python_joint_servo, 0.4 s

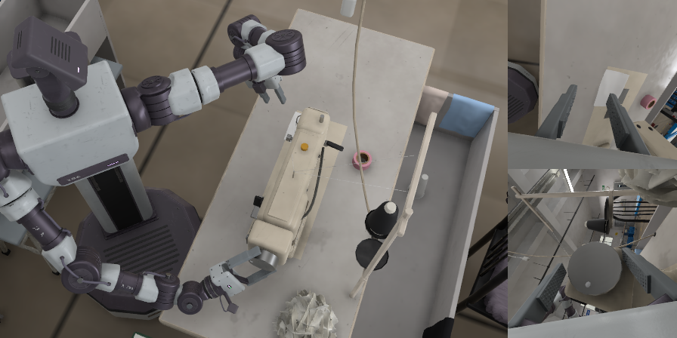R joints 43 -9 -84 48 12 45 -57, 473 323 949, 3 94 33, 31 31 -90, 100. L joints -61 93 -89 108 84 -20 26, -36 604 840, 30 30 -91, 64 64 42, 51. Torso joints 734. Camera 870 98 2419, -40 19 -90, 41 91 1
right.servo_j([0.754, -0.157, -1.459, 0.846, 0.208, 0.789, -1.002])
right.gripper.move(0.100)
left.servo_j([-1.064, 1.617, -1.556, 1.892, 1.461, -0.354, 0.453])
left.gripper.move(0.051)
torso.move(0.734)

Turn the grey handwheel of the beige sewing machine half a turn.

right.servo_j([0.785, -0.075, -1.473, 1.032, 0.133, 0.581, -0.926])
left.servo_j([-1.065, 1.617, -1.557, 1.893, 1.462, -0.354, 0.452])
